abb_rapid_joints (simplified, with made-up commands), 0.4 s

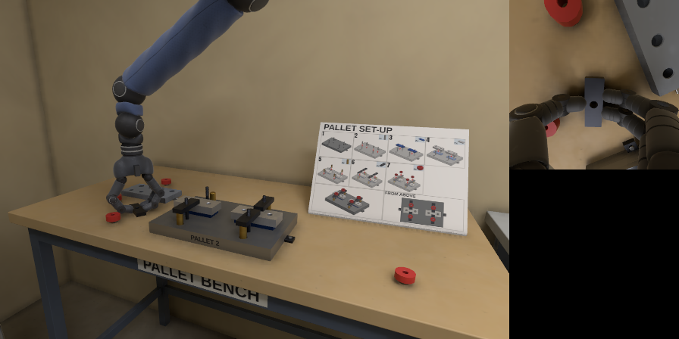R joints 92 24 -126 106 -55 -8 -141, 659 -99 863, 0 0 -100, 63 -77 0, 22, tips 0 -23 158, 15 21 160, -15 22 160. Torso joints 870. Base. Camera -187 -543 1239, 96 10 -26, 10 -99 1
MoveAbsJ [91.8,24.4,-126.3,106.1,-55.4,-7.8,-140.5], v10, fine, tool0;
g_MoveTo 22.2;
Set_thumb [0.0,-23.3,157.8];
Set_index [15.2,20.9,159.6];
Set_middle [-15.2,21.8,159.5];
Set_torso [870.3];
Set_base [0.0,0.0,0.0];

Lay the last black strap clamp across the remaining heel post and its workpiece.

MoveAbsJ [94.9,28.6,-124.7,110.0,-58.3,-6.8,-132.6], v150, fine, tool0;
g_MoveTo 7.3;
Set_thumb [0.0,-10.4,151.4];
Set_index [15.2,10.5,154.9];
Set_middle [-15.2,11.4,154.9];
